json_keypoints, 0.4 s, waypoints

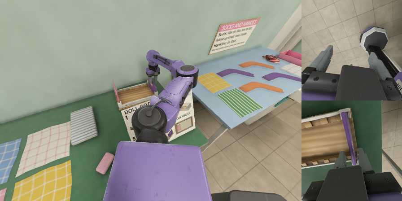R 88 -787 127, 0 -1 -100, -89 -45 0, 34. L 270 471 352, 0 0 -100, 0 -100 0, 94. Base. Head -86 48. Camera 55 -79 688, 5 -67 -74, -100 -7 0
{"right": {"points": [87.9, -786.8, 247.3, 112.2, -775.4, 127.3, 64.2, -799.4, 127.3]}, "left": {"points": [270.1, 470.4, 471.9, 270.1, 413.6, 351.9, 270.0, 527.6, 352.0]}, "base": [0.0, 0.0, 0.000], "head": [-1.501, 0.838]}

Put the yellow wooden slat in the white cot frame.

{"right": {"points": [88.6, -787.7, 269.3, 112.1, -775.4, 149.2, 64.2, -799.4, 149.4]}, "left": {"points": [270.3, 470.9, 471.9, 270.4, 414.0, 351.9, 270.3, 528.0, 351.9]}, "base": [0.0, 0.0, -0.001]}
